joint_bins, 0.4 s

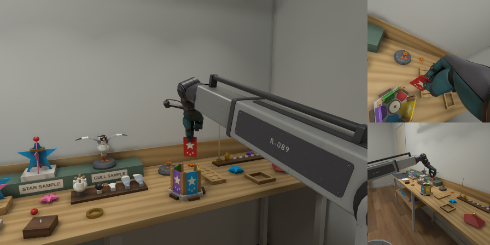R joints 7 104 157 -22 -73 36, 757 -142 1005, 0 0 -100, 74 -68 1, 0, tips 15 40 121, 24 53 121, 6 54 123, -8 28 65, -17 31 57. Torso joints 554. Base. Camera -6 426 1216, 81 -57 -15, -58 -81 -2

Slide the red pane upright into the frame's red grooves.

124 126 122 121 125 141 1 128 128 128 128 128 128 128 128 128 128 128 128 128 128 128 128 128 128 128
